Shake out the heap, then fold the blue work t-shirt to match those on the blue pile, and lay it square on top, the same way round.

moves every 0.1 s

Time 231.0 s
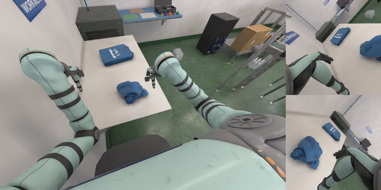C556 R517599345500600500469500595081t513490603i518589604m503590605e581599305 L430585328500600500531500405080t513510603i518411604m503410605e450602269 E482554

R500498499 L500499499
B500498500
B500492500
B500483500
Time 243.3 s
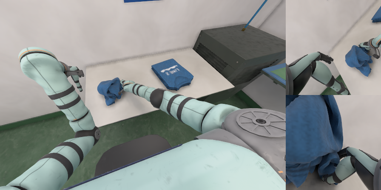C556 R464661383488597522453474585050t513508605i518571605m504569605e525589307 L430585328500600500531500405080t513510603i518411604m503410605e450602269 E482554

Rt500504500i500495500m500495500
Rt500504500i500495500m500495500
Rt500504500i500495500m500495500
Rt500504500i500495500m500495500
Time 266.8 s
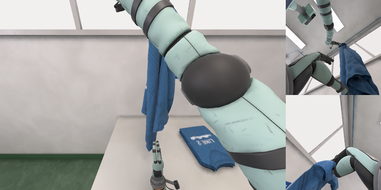C524 R524459361558544569530410532000t510529605i518541605m503542607e534510287 L523602327507465593526591532079t513507604i518415605m503415605e458623268 E500522

Rt510544472 L515496510507491510500e518483519
L515497511507491511500e520483516
L515496510507491510500e520484513
L512496508505493508500e517487509
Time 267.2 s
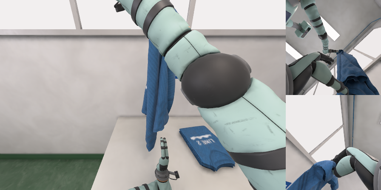C524 R524459361558544569530410533000t510529605i518541605m503542607e534509286 L530600332499454589504589546079t513507604i518415605m503415605e467615275 E500522

L507497505503496506500e511492506
L503497501502498503500e505495503
hold
hold
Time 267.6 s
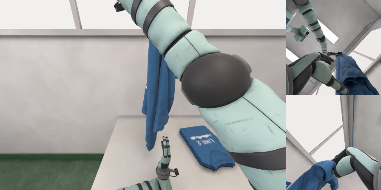C524 R524459361558544569530410532000t510529605i518541605m503542607e534510286 L532600333498451587499587549079t513507604i518415605m503415605e470613277 E500522

hold
hold
L500499499
L499499500
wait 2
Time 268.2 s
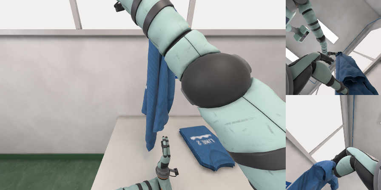C524 R524459361558544569530410532000t510529605i518541605m503542607e534510286 L532600334499452588499588548079t513507604i518415605m503415605e470613277 E500522

L502498503500499502500
L504498508500497506500
L505496513499495509500e502488512
L506495516499494511500e501484516
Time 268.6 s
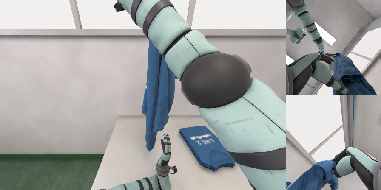C524 R524459361558544569530410532000t510529605i518541605m503542607e534510287 L533600337499452588490587548080t513507604i518415605m503415605e471610280 E500522

L506494517499493512500e501483516
L505493517499493513500
L504492516499494513500
L503491516499494512500
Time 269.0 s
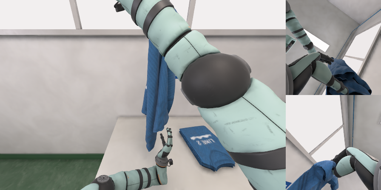C524 R524459361558544569530410532000t510529605i518541605m503542607e534510286 L536598345498453588469584544079t513507604i518415605m503415605e470604286 E500522

L502490516500495510500
L501490515500497507500
L500489514
L499487513
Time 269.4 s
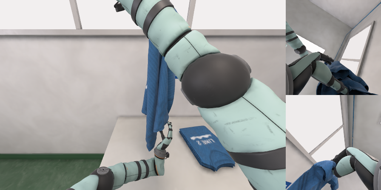C524 R524459361558544569530410532000t510529605i518541605m503542607e534510286 L536594353499453588458580542079t513507604i518415605m503415605e469599290 E500522

L500488510
L500490507
hold
L499497499
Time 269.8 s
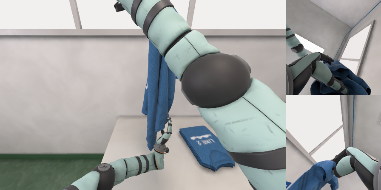C524 R524459361558544569530410532000t510529605i518541605m503542607e534510286 L536590357499453588458580542079t513507604i518415605m503415605e470597291 E500522

hold
hold
hold
hold
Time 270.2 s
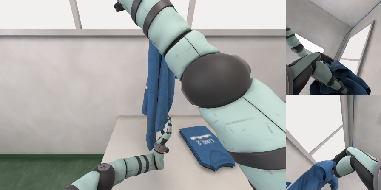C524 R524459361558544569530410532000t509529605i518541605m503542607e534510286 L536590357499453588458580542079t513507604i518415605m503415605e470597291 E500522

hold
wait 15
L500497502
L501497505499499500500
L503496508
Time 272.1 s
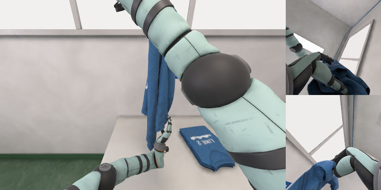C524 R524459361558544569530410532000t510529605i518541605m503542607e534510286 L536590358498453588458580542079t513507604i518415605m503415605e471596291 E500522

L504495510499500501500
L502494509499500501500
L501492506
L501490504
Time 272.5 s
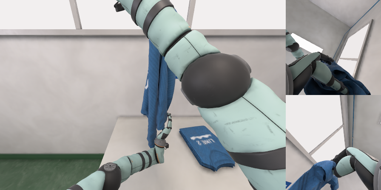C524 R524459361558544569530410532000t510529605i518541605m503542607e534510286 L537588363499454589457580541080t513507604i518415605m503415605e476594290 E500522

L501488502
L500488500
L499490499
L499493499
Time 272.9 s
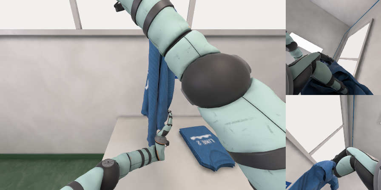C524 R524459361558544569530410532000t510529605i518541605m503542607e534510286 L538584364499455589457581540080t513507604i518415605m503415605e474592292 E500522

hold
hold
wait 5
Lt500495500i500504500m500505500
hold
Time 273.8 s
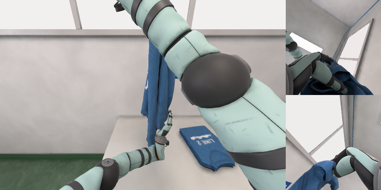C524 R524459361558544569530410532000t509529605i518541605m503542607e534510286 L538584364499454589457581541077t513506605i518416606m503416605e474592292 E500522

Lt500495500i500504500m500505500
Lt500496500i500503500m500505500
Lt500495500i500504500m500505500
Lm500505500
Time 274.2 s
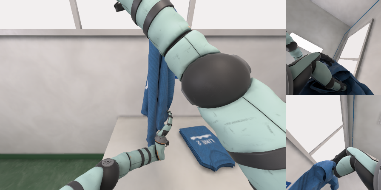C524 R524459361558544569530410532000t509529605i518541605m503542607e534510286 L538584364499454589457580541065t513500605i518421606m504422605e474592292 E500522

Lt500495500i500503500m500505500
Lt500495500i500503500m500505500
Lt500495500i500503500m500505500
Lt500496500i500503500m500505500
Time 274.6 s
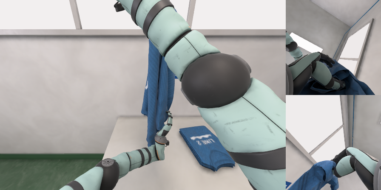C524 R524459361558544569530410532000t509529605i518541605m503542607e534510286 L538584364499454589457580541054t513494605i518425606m504428605e474592292 E500522

Lt500496500i500503500m500505500
Lt500496500i500504500m500505500
Lt500496500m500505500
Lt500496500i500504500m500505500
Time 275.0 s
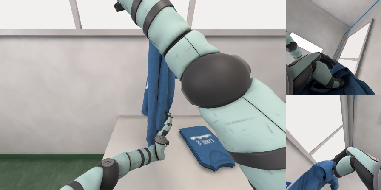C524 R524459361558544569530410532000t509529605i518541605m503542607e534510286 L538584364499454589457580541045t513490605i517429606m504435605e474592292 E500522

Lt500496500i500504500m500505500
Lt500496500i500504500m500505500
Lt500496500i500505500m500505500
Lt500496500i500505500m500505500
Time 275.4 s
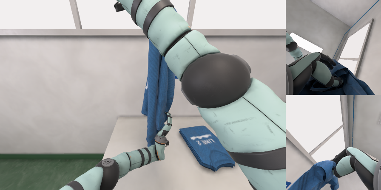C524 R524459361558544569530410532000t509529605i518541605m503542607e534510286 L538584364499454589457580541035t513485605i517434606m504441605e474592292 E500522

Lt500496500i500506500m500505500
Lt500496500i500506500m500505500
Lt500495500i500506500m500505500
Lt500495500i500507500m500505500
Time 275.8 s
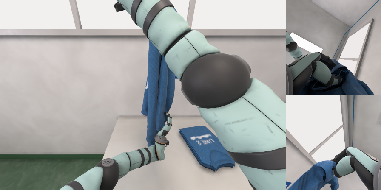C524 R524459361558544569530410532000t509529605i518541605m503542607e534510286 L538584364499454589457580541024t513481605i517441606m504447605e474592292 E500522

Lt500495500i500507500m500505500
Lt500495500i500507500m500505500
Lt499495500i500507500m500506500
Lt499495500i500507500m500506500
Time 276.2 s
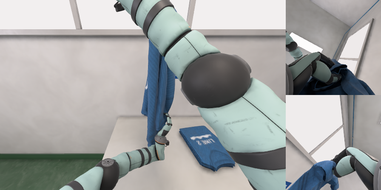C524 R524459361558544569530410532000t509529605i518541605m503542607e534510286 L538584364499454589457580541011t513475605i517450606m504453606e474592292 E500522

Lt500494500i500507500m500506500
Lt500494500i500507499m500506499
Lt500494500i500508498m500506499
Lt500492499i500507498
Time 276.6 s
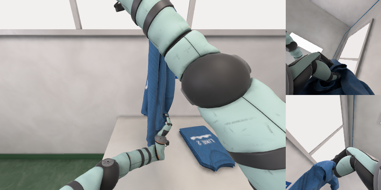C524 R524459361558544569530410532000t509529605i518541605m503542607e534510286 L538584364499454589457580541002t512472606i518456606m504457607e474592292 E500522

Lt501488496i499507497m500505497
Lt503470487i498518491m501512493
Lt506458474i496528483m502517489
Lt508455470i496530480m502519488
hold
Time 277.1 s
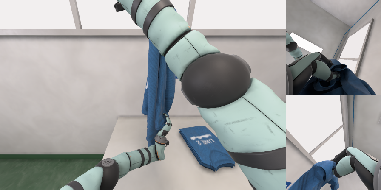C524 R524459361558544569530410532000t509529605i518541605m503542607e534510286 L538584364499454589457580541000t512470605i518458605m503457607e474592292 E500522

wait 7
Rm503480487
hold
hold
L499498496499500500500
R504501499 L497496489497501498500
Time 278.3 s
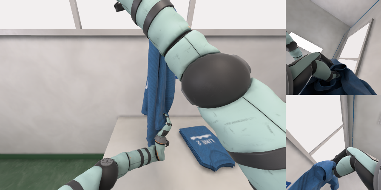C524 R524459361558544569530410532000t509529605i518541605m503542607e534510286 L538583363498456590457581539000t513470605i518458605m503457607e473592293 E500522

R508505501500499500500 L494492479495503496500
R512509503499498500500 L490488468492504493500e462502510
R516511504498498500500 L487485460491506491500e461503507
R517512503499498500500e522515517 L485483460490507491500
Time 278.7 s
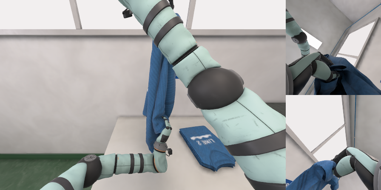C524 R529463363556545569529411535000t509529605i518541605m503542607e541516294 L534580351501466594467589532000t512470605i518458605m503457607e457593296 E500522

R517512502499498500500 L484480466490506491500
R517512502499498501500 L482480475490506491500
R516511501499498501500 L481479484490506491500i496529481
R515511501498499500500 L479478492490505493500
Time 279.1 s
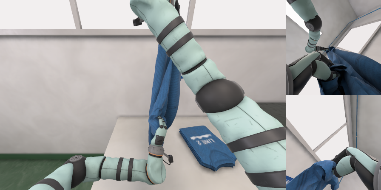C524 R537469365553547571528412537000t509529605i518541605m503542607e550523300 L525571340507485599483597516000t512470605i518459605m503458607e444594297 E500522

R515511501498499501500 L477477498491503496500e475490503
R514511500 L475475501492503497500e473486504
R514511500499500501500 L473473502491503497500e472486502
R514511500498499501500 L472471502491503498500
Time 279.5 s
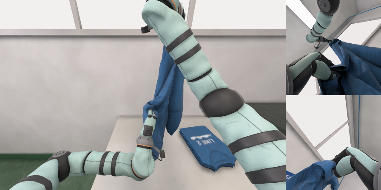C524 R542475366552548571529413539000t509529605i518541605m503542607e556530303 L515563341512497599488599504000t512470605i518459605m503458606e432590298 E500522

R514511499 L471470502491503498500
R514511499499499501500 L470471503491503497500
R514511499499499501500 L469470504491503497500e470480497
R513511499499500501500 L469469504492503498500e469476496
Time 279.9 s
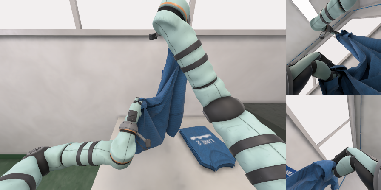C524 R549481366549550571529414541000t509529605i518541605m503542607e562536306 L502551343517512598491599490000t512471605i518459605m503458606e419582297 E500522

R513510500498500501500 L470470505492503498500e470476494
R513510499498499501500 L470471505491503497500e471475492
R513511498499499501500 L470471505491503498500
R513511498499499501500 L471472505492503500500
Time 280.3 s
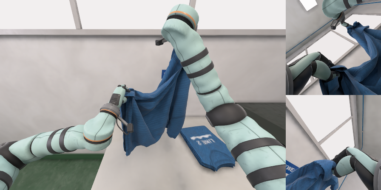C524 R555487366548553570530415544000t509529605i518541605m503542607e567542307 L487537346523526594493597475000t512470605i518459605m503458607e405570293 E500522

R513510498499499501500 L472473505493503501500
R512510498499498500500 L472473506493503502500
R512511497499498500500e514512500 L472474507493503502500e473465477
R513511497499499501500e515511499 L472474507493503502500
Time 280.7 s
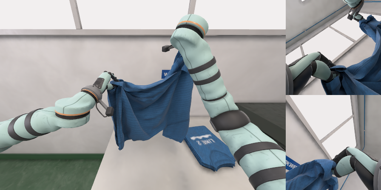C524 R560492366545554571529416546000t509529605i518541605m503542607e572548307 L474527349527536589489593465000t512470605i518459605m503458607e393557284 E500522

R512511496499499501500e512513499 L473474508493503502500
R512510496499499501500 L473474509494503502500
R512511496499498501500 L472474510494504503500
R511511496499498501500 L472474511493504503500
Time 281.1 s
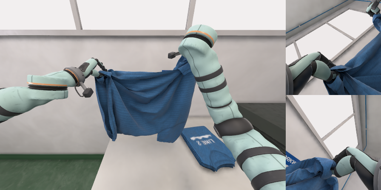C524 R565498365543555572529417547000t510529605i518541605m503542607e577554307 L462517354530547583483589457000t512470605i518459605m503458607e385544273 E500522

R511510495499499501500 L472475512493503502500
R511510494499499500500 L472475512494503502500
R511510495498498500500 L473476512494503502500
R509508496 L478480509495503502500
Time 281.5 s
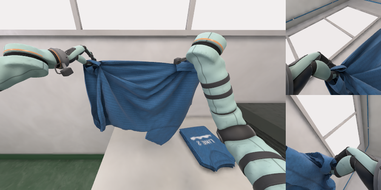C524 R569503364540557572528418550000t510529605i518541605m503542607e581559306 L450507360533555577478583449000t512471605i518459605m503458607e384534267 E500522

R507505496 L484485506497502501500
R504502497 L492492503
R502500498 L498497500
hold
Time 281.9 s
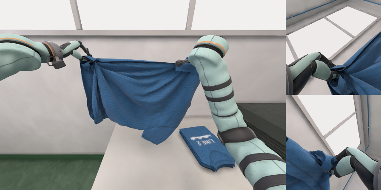C524 R570505363540557571528418550000t510529605i518541605m503542607e582561306 L446505361534557575478582448000t512471605i518459605m503458607e384532266 E500522

hold
hold
hold
hold
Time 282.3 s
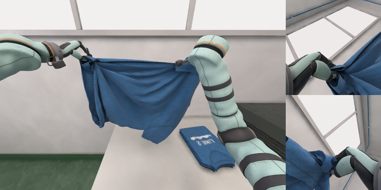C524 R570505363540557571528418550000t510529605i518541605m503542607e582562306 L446504361534557575478582448000t512471605i518459605m503458607e384532266 E500522

L502500498499500501500
hold
hold
L501499499
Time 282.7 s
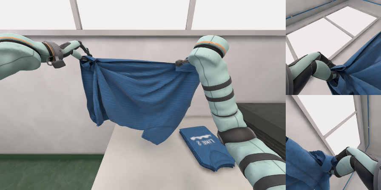C524 R570505363540557571528418550000t510529605i518541605m503542607e582562306 L446504361534557575477582447000t512471605i518459605m503458607e384532266 E500522

hold
hold
hold
hold
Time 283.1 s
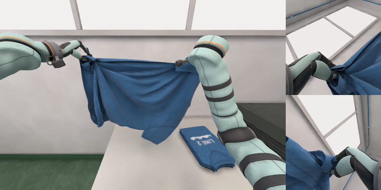C524 R570505363540557571528418550000t510529605i518541605m503542607e582562306 L446504361534557575477582447000t512471605i518459605m503458607e384532266 E500522

hold
hold
hold
hold
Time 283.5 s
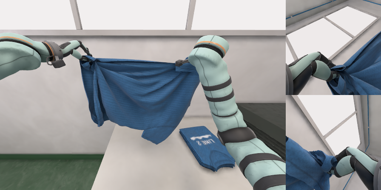C524 R570505363540557571528418550000t510529605i518541605m503542607e582562306 L446504361534557575477582447000t512471605i518459605m503458607e384532266 E500522

hold
hold
hold
hold
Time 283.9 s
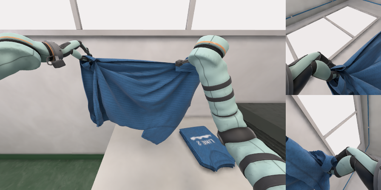C524 R570505363540557571528418550000t510529605i518541605m503542607e582562306 L446504361534557575477582447000t512471605i518459605m503458607e384532266 E500522

hold
hold
hold
hold
hold
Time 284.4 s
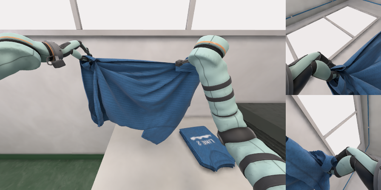C524 R570505363540557571528418550000t510529605i518541605m503542607e582562306 L446504361534557575477582447000t512471605i518459605m503458607e384532266 E500522

hold
hold
hold
hold
hold
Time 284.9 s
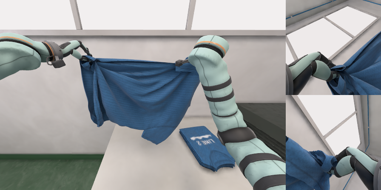C524 R570505363540557571528418550000t510529605i518541605m503542607e582562306 L446504361534557575477582447000t512471605i518459605m503458607e384532266 E500522

hold
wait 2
R502469513 L501471513
R502453521e496453501 L501455521
R502511495e505510499 L502512496500499501500
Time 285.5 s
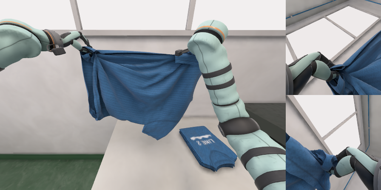C524 R570494369541558571528418550000t510529605i518541605m503542607e580550306 L446494367534558574477582447000t512471605i518459605m503458607e390528272 E500522

R502576465501499500500e513576493 L501577465
R501564466e511567490 L501566464
R501517485e503519496 L502520484
R501459516e495460507 L501461516
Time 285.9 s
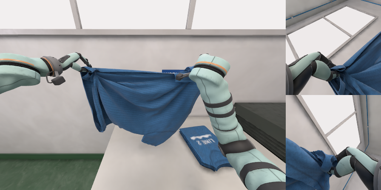C524 R570515358540556572527417549000t509529605i518541605m503542607e584572304 L446515356533557576478582448000t512471605i518459605m503458607e380535260 E500522

R502415541e488413509 L501417541
R503460520e495460503 L504461520
R503548478e510550495 L503549478
R502571462e514576490 L501573461
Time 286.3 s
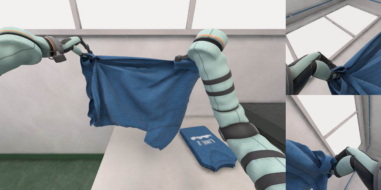C524 R570508363540558571528418551000t509529605i518541605m503542607e582563304 L446507361533558575477582447000t512471605i518459605m503458607e383531263 E500522

R501535473e507540492 L502537472
R500481502e498483503 L501483501
R501429534e490428510 L501431534
R503433534e491432506 L503434535
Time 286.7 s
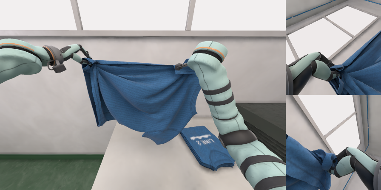C524 R570502366540557571528418550000t509529605i518541605m503542607e583558308 L446502364533557575478582448000t512471605i518459605m503458607e386529269 E500522

R504513496e503512499 L504514497
R502572465e512574492 L502573465
R501552466e508556491 L501555465
R501514482e504518495 L501517481
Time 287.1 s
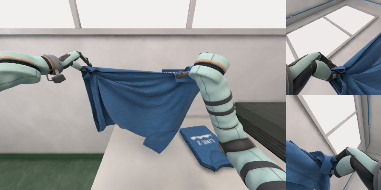C524 R570516358540557572528418550000t509529605i518541605m503542607e584572303 L446515356533557575478582448000t512471605i518459605m503458607e380533258 E500522

hold
hold
R502501504
hold
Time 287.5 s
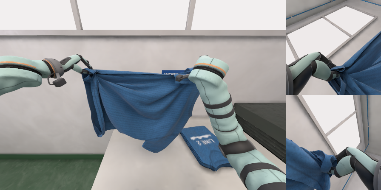C524 R570517358540557572528418550000t509529605i518541605m503542607e585573304 L446517357533557575477582447000t512471605i518459605m503458607e380533259 E500522

hold
hold
hold
hold
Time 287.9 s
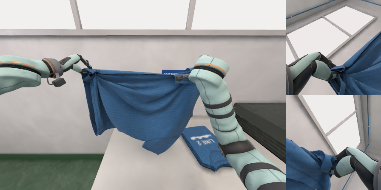C524 R570517358540557572528418550000t509529605i518541605m503542607e584573304 L446517356533557575477582447000t512471605i518459605m503458607e380533258 E500522

hold
hold
hold
hold
